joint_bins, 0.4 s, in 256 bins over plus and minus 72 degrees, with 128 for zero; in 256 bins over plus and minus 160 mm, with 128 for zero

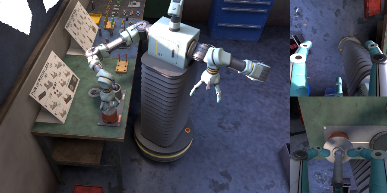R joints 72 32 -72 97 118 -124 -75, 517 -155 121, 1 -1 -100, -100 1 -1, 47, tips 0 -31 133, 27 16 132, -27 16 133. L joints 137 73 -99 123 -117 147 -49, 305 368 385, 0 0 -100, 72 -70 0, 142, tips 0 82 147, 71 -41 147, -71 -41 147. Torso joints 388. Base. Camera 1303 620 1390, -57 -37 -73, -56 83 2

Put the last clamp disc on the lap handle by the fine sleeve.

140 129 125 129 141 124 133 83 128 128 128 128 128 128 128 128 128 128 128 128 128 128 128 128 255 128 128 128 128 128 128 128 128 128 128 128 128 128
